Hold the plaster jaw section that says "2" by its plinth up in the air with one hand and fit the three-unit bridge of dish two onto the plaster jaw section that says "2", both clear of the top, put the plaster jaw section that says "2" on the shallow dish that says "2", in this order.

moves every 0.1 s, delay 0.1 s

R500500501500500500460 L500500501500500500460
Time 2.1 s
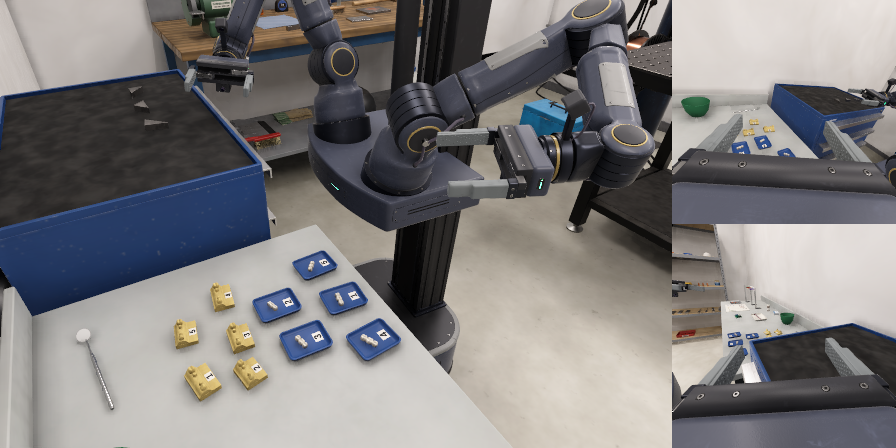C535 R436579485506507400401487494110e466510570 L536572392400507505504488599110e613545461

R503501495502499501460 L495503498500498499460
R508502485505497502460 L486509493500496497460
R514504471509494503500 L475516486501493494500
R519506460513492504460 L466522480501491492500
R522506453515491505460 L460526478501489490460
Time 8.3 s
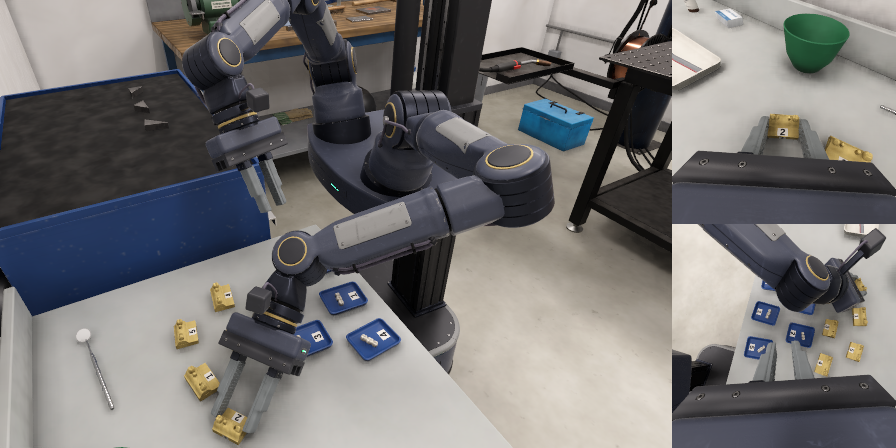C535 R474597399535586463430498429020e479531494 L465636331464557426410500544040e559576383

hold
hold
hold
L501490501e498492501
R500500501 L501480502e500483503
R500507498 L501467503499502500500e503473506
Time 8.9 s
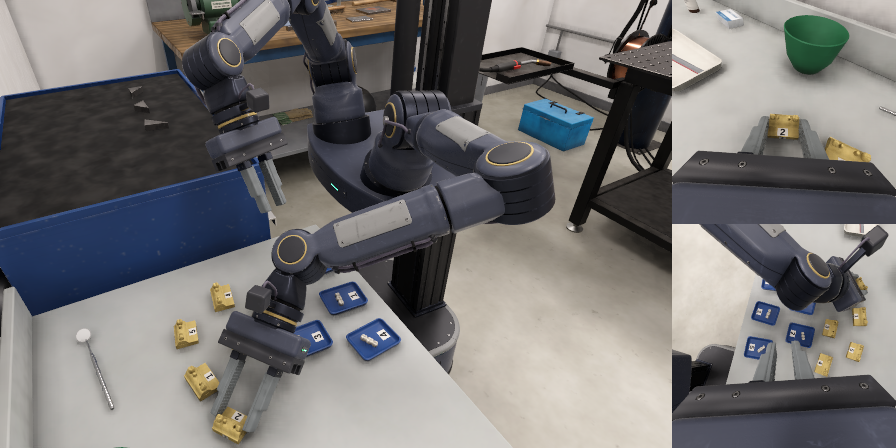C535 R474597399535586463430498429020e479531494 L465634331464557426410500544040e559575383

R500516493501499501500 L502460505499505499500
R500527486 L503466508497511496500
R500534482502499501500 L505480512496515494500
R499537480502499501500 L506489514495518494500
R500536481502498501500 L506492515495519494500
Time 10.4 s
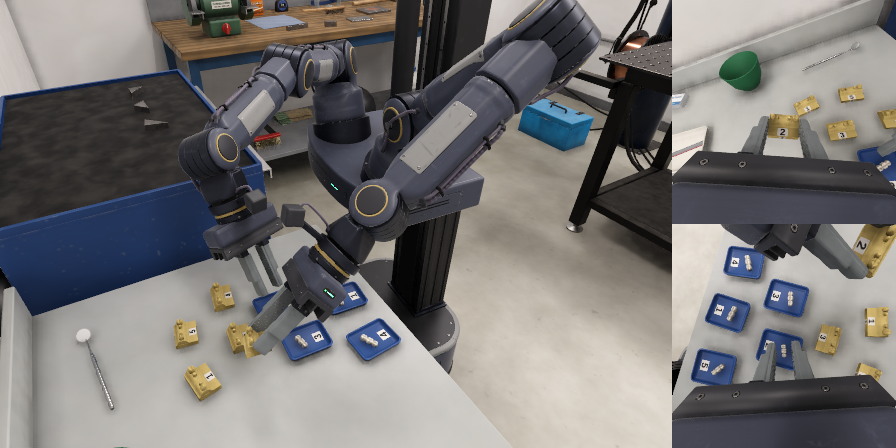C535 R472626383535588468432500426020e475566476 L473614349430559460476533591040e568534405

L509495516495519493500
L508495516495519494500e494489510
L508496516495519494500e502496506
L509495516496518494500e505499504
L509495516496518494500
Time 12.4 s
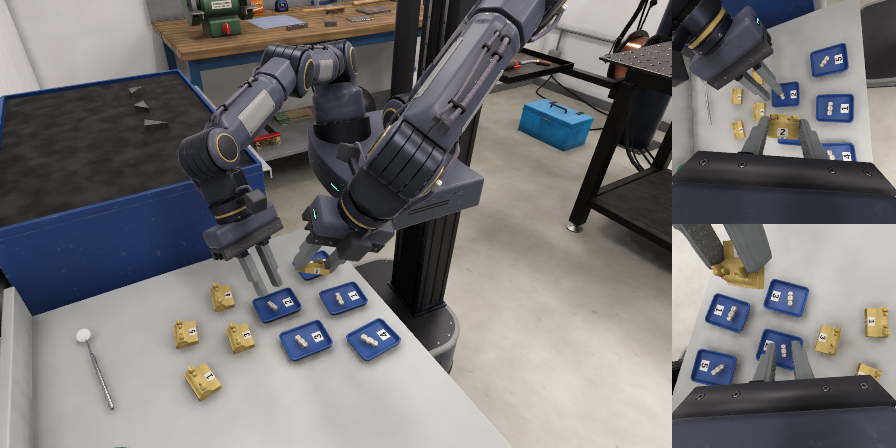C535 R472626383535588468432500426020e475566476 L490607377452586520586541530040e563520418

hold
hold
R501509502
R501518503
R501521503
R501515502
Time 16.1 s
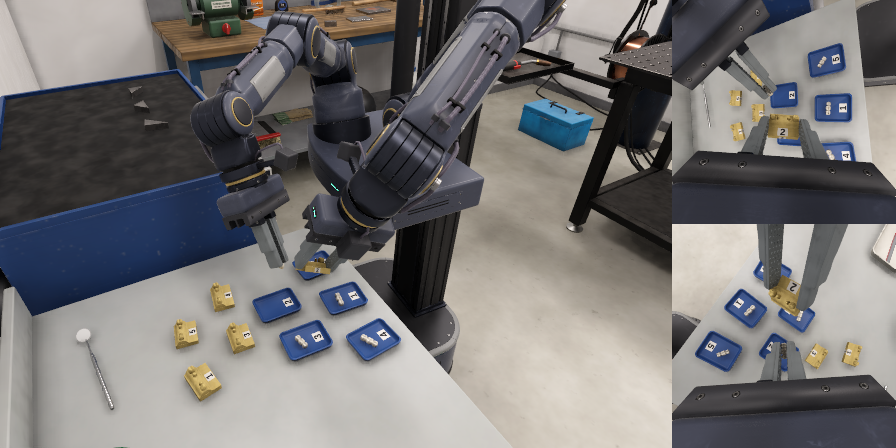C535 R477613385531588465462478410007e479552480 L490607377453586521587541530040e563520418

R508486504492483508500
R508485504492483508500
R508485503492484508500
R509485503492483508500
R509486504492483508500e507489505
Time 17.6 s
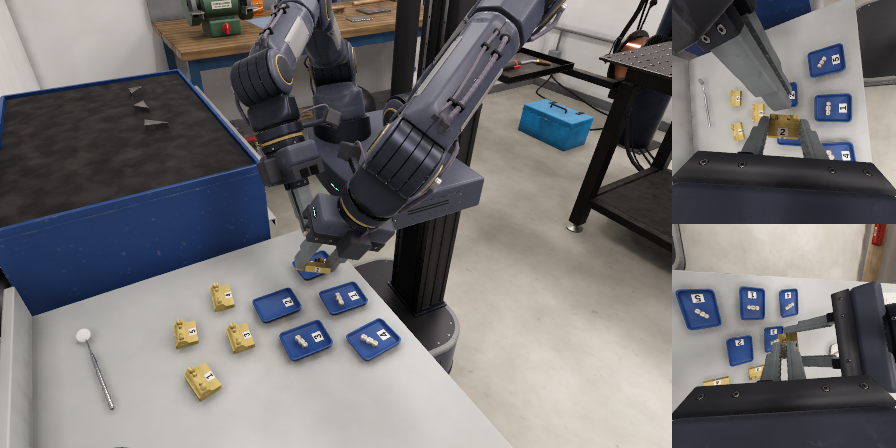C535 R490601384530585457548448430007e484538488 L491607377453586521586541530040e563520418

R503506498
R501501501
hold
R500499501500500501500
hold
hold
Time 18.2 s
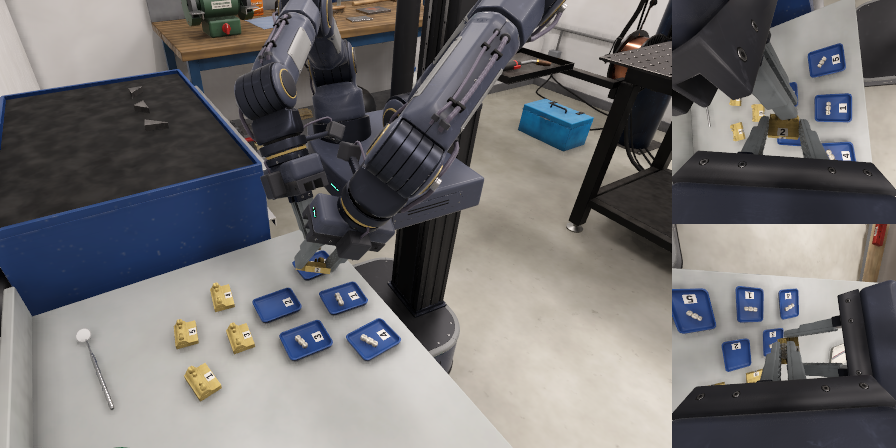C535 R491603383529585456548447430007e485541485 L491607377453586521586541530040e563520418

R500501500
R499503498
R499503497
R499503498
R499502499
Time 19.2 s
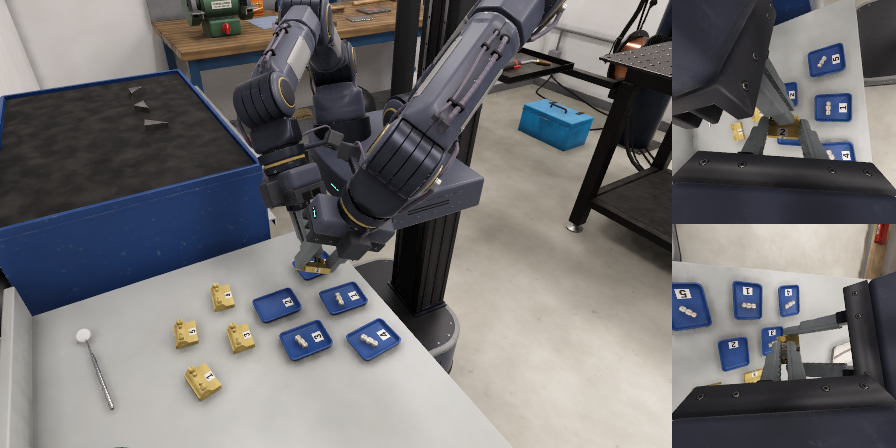C535 R490606380529585457548448430007e485545483 L491607377453586521587541530040e563520418

R500504498
R500504498
hold
hold
R500500501
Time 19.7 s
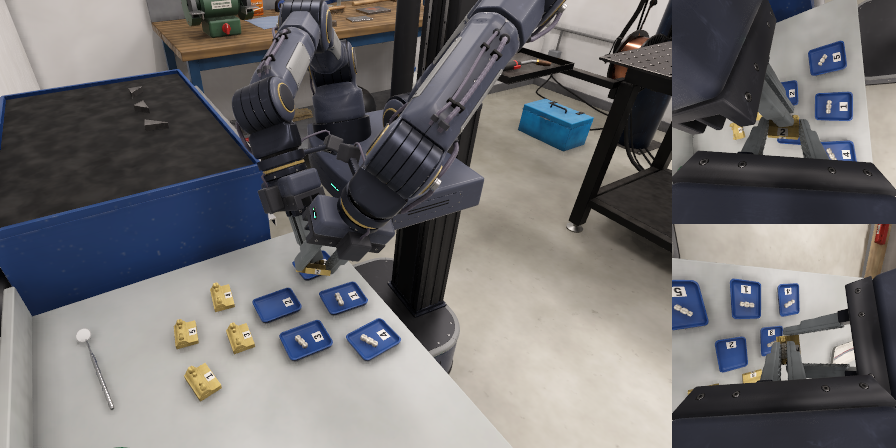C535 R490607379529585457548448430007e485547482 L491608376453586520586541530040e563520418

R500499502
R500499502
hold
hold
R500500501500499501513
hold
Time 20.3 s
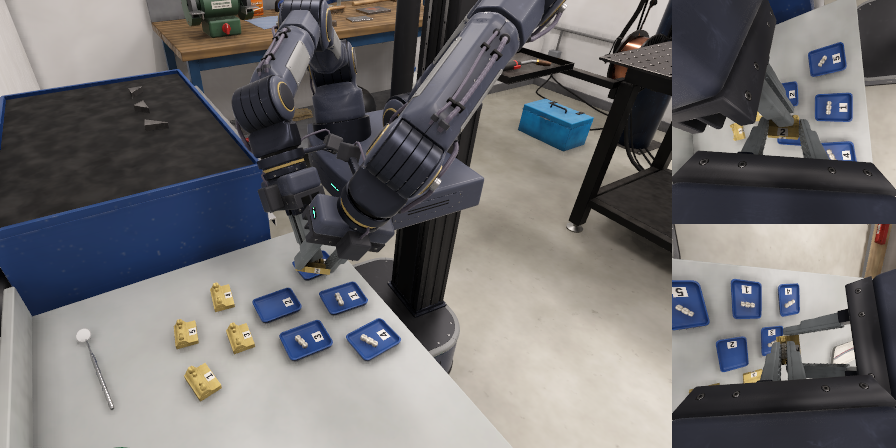C535 R490607380529585457548448430007e485547482 L490607377453586520586541530040e563520418

hold
hold
hold
hold
R501498502
hold
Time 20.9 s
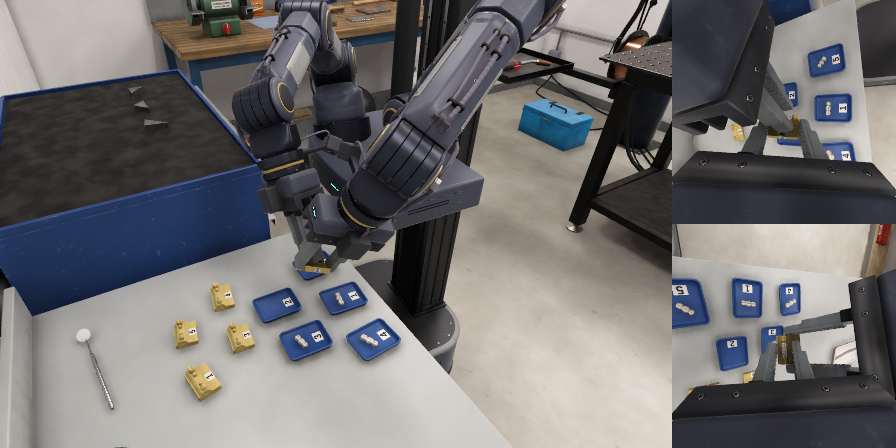C535 R490607379529586457549448430020e485547482 L491607377453586521587541530040e563520418

hold
hold
R499493504
R496487508
R491478513499501500500
R486473517499502502530
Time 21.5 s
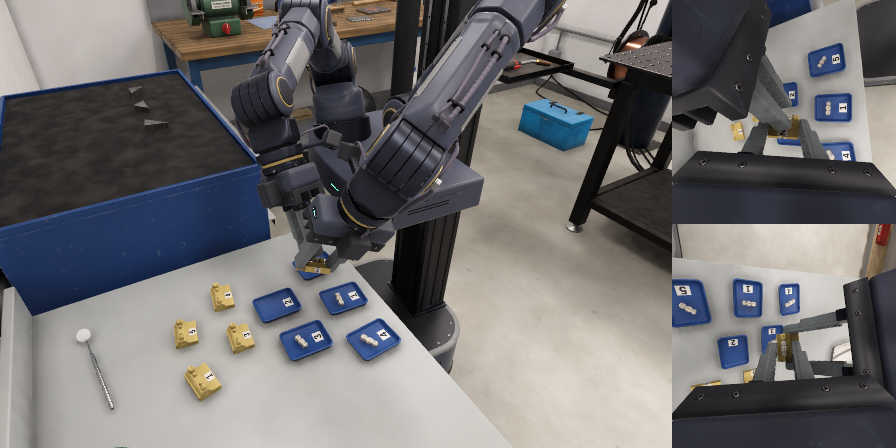C535 R489604381529586457549448430020e484543485 L491607377453586521586541530040e563520418

R475471521499503506500 L498501501503500500500
R465473525499505510500 L496504501507500499500
R457474527499507512500 L494508500512500498500
R456475527499507513500 L492511500515500497500e501531466
R463480522499506511500 L491512499516499497500e499534465
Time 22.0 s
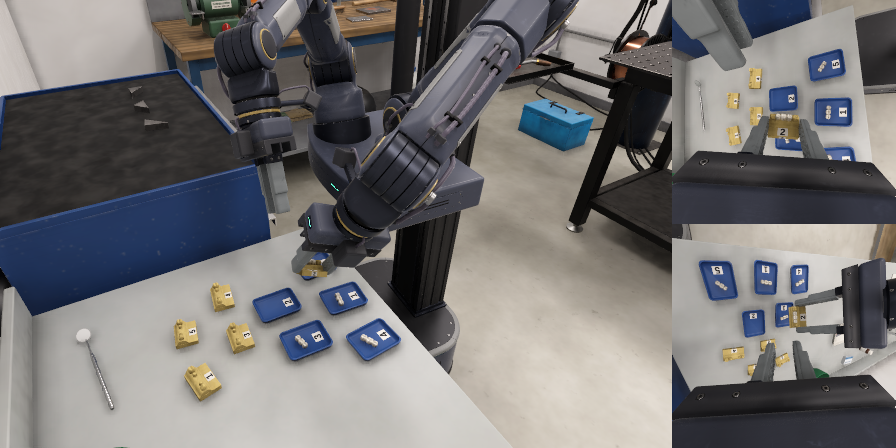C535 R475591391515587453550453428030e483530495 L489609377454584529587536533040e563525412

R473485517499504508500 L491511499516499497500e497536466
R485491510500503505500 L491511500517499497500e496540467
L491512500517500497500e495542469
R501500501 L491511499517500497500e492542472
L490511499517499497500e488540475
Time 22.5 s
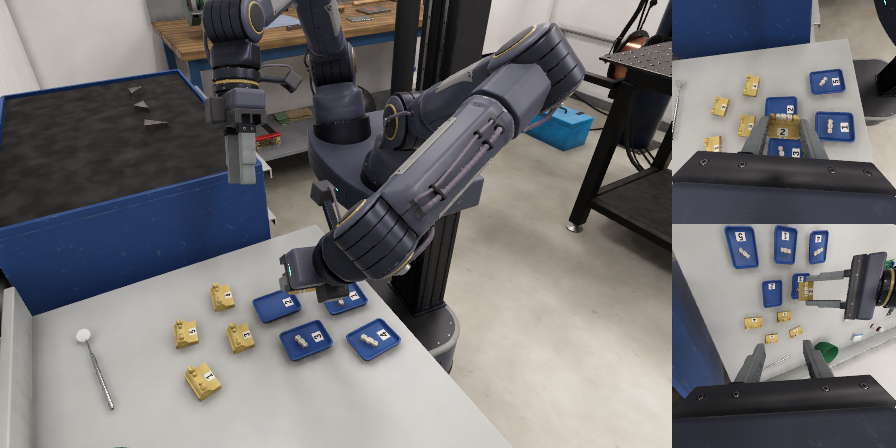C535 R463585398501588452550458424050e484524501 L484616376458574553588520542040e562544395

R500499502 L490511500517499496500e487541478
L491512500516500497500e486542480
L493512500511500498500e489534486
L496513500507500499500e491524491
L498507501503500499500
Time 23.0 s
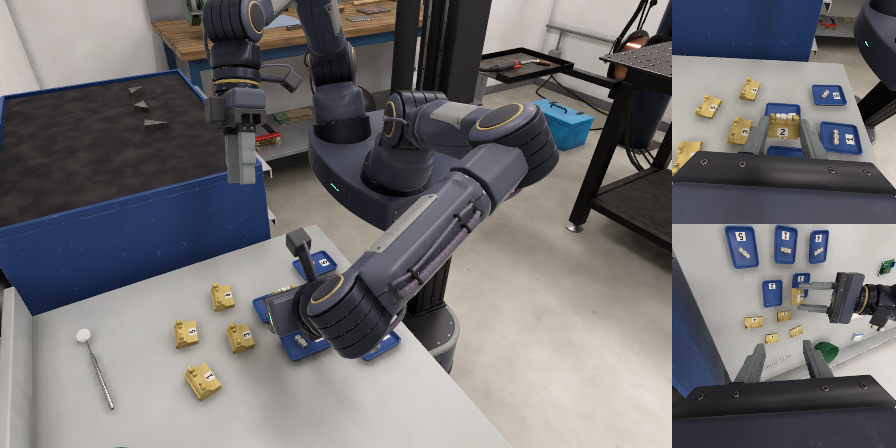C535 R463585398501588452550458424050e484523501 L479622375462559571589502546040e556564385

hold
hold
hold
L499502506
L496505511
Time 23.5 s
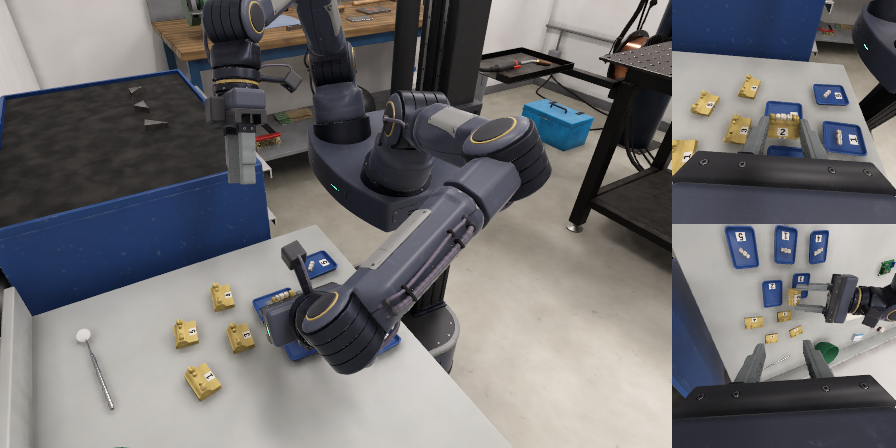C535 R463585398501588452550458424050e484523501 L479625375462557573589500546040e555566384

L492509518
L490512522500499500500
L491514521
L494513516
L497511509
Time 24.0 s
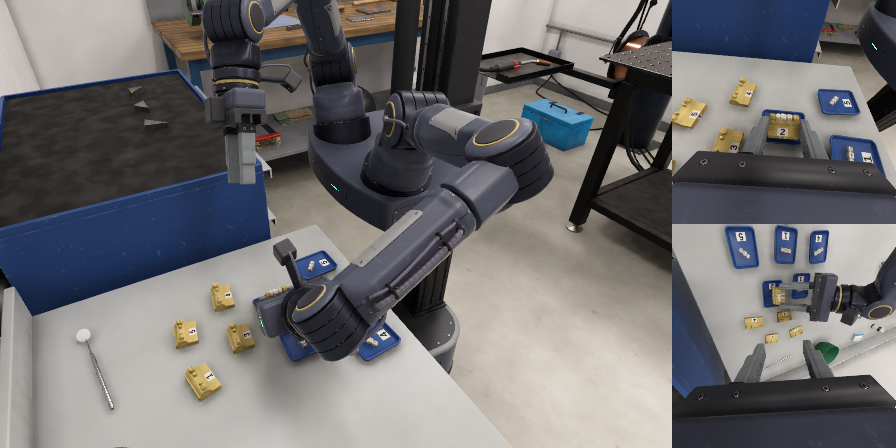C535 R463585398501588452550458424050e484524501 L475631384462557573588500547040e556567384

L499509504
L500506502
L500504501e501507499
Le502507499
hold
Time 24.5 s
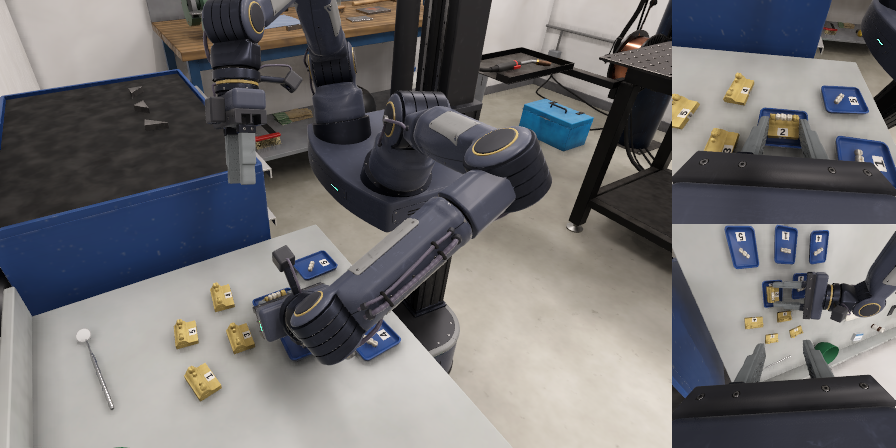C535 R463585398501588452550458424050e484524501 L474635385462557573588500547040e556570383

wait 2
L501499501500500500510
L501499501500500500503
hold
L500497501
L500494502
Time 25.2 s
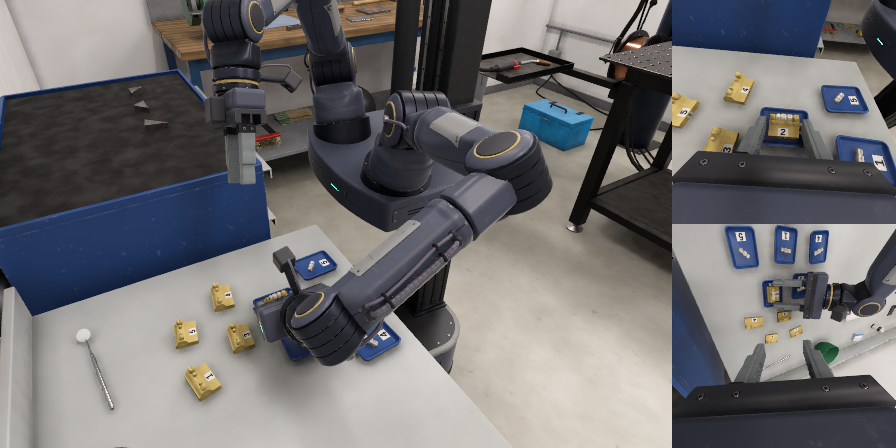C535 R463585398501588452550458424050e484523501 L474635385462557573588500547046e556571383

L500487502
L501481501499500500500
L503475496495498500500
L504471491491496499527
L506470487487495497500
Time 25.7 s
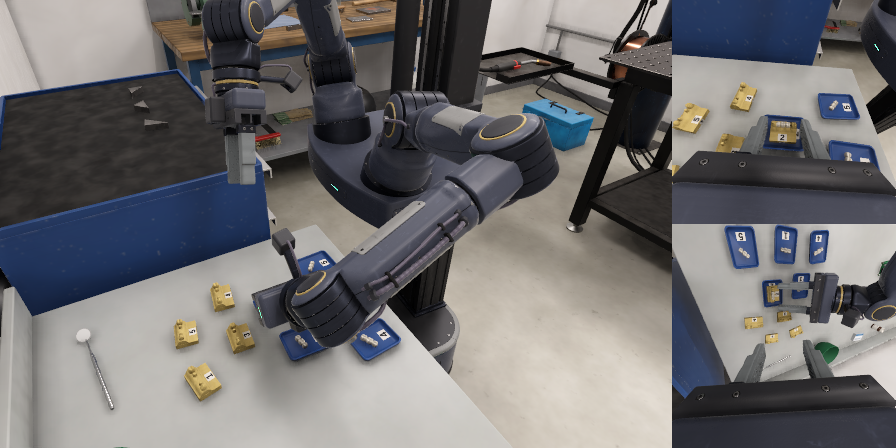C535 R463585398501588452550458424050e484523501 L474626384461560569588502548043e558566384

L507471486486495497500
L507472485485494497500
L507473484485494497500
L506478487488495497500
L505483491491496498500
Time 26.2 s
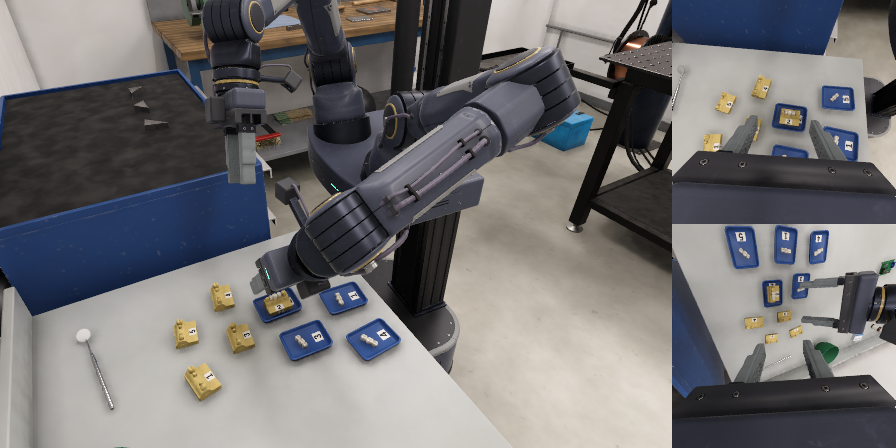C535 R463585398501588452550458424050e484523501 L478613376459577548583510555070e562547393

L503490496
hold
hold
hold
hold
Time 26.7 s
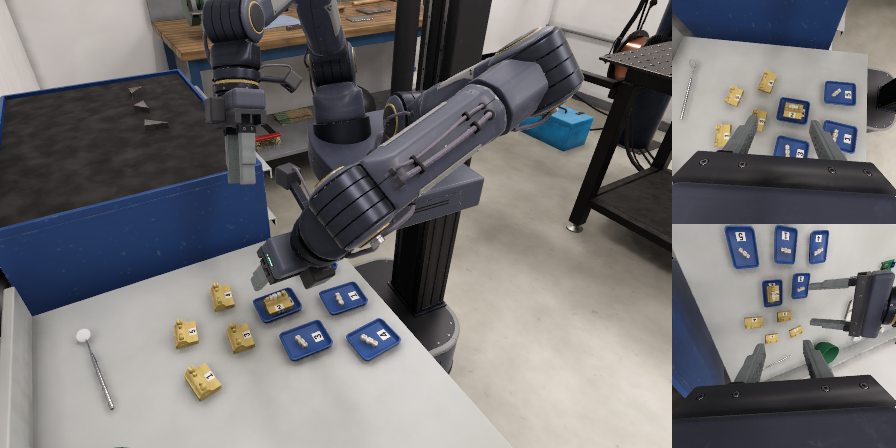C535 R463585398501588452550458424050e484524501 L478609374458580543581512557070e562542396

hold
hold
hold
hold
hold
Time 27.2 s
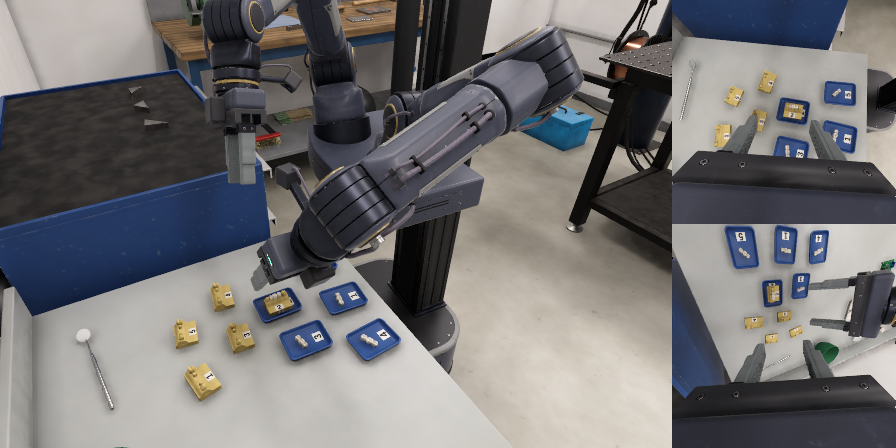C535 R463585398501588452550458424050e484523501 L478609374458580543581512557070e562542396

done
